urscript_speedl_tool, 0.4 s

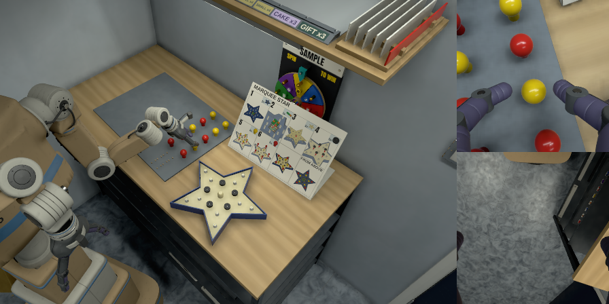R -325 794 329, 0 100 0, 41 0 91, 126, tips 0 -74 146, 0 74 147. L -133 1083 958, 47 84 28, 51 0 -86, 38, tips 0 28 146, 0 -28 146. Base. Camera 1158, 1 77 64, 100 -1 0

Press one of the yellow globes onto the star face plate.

speedl(in_tool([0.001, -0.001, 0.000, 0.00, 0.00, 0.00]), a=5) # right
rq_move(0) # right
set_thumb([0.000, 0.000, 0.000]) # right
set_index([0.000, 0.000, 0.000]) # right
speedl(in_tool([-0.015, -0.002, 0.025, 0.01, 0.00, -0.02]), a=5) # left
rq_move(176) # left
set_thumb([0.000, 0.000, 0.000]) # left
set_index([0.000, 0.000, 0.000]) # left
set_base([0.000, 0.000, 0.000])
